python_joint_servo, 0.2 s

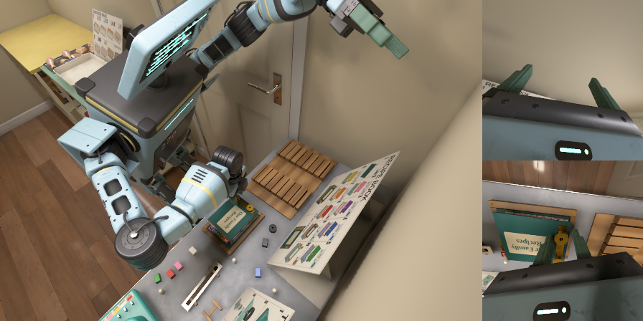R joints 117 34 -93 119 -93 88 -98, 418 -113 65, 0 -1 -100, -5 100 0, 36. L joints 155 2 -92 31 113 -50 32, 734 4 587, 77 -54 -34, -32 -78 54, 110. Torso joints 377. Base. Camera 711 -472 811, -36 53 -77, 89 44 -12
right.servo_j([2.043, 0.598, -1.616, 2.076, -1.628, 1.533, -1.715])
right.gripper.move(0.036)
left.servo_j([2.706, 0.042, -1.611, 0.537, 1.975, -0.867, 0.566])
left.gripper.move(0.110)
torso.move(0.377)
base.move(0.000, 0.000, 0.000)

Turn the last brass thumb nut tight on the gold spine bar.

right.servo_j([2.067, 0.598, -1.631, 2.082, -1.618, 1.522, -2.190])
left.servo_j([2.712, 0.032, -1.605, 0.517, 1.979, -0.876, 0.556])
torso.move(0.375)
